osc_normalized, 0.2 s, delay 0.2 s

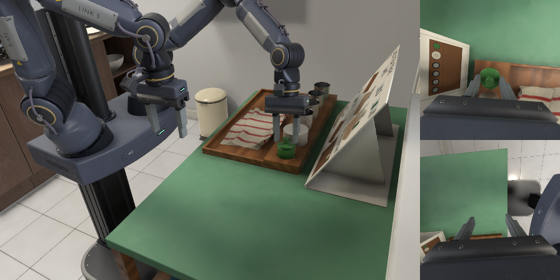R 396 -117 206, 0 0 -100, -100 -9 0, 70. L 579 146 83, 12 -26 -96, -99 -9 -9, 42. Base. Camera 889 -600 571, -53 68 -51, 82 56 -10

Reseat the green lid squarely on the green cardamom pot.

[0.000, 0.000, 0.000, 0.000, 0.000, 0.000, -0.27, 0.000, 0.000, 0.000, -0.002, 0.006, -0.001, 0.94, 0.000, 0.000, 0.000]
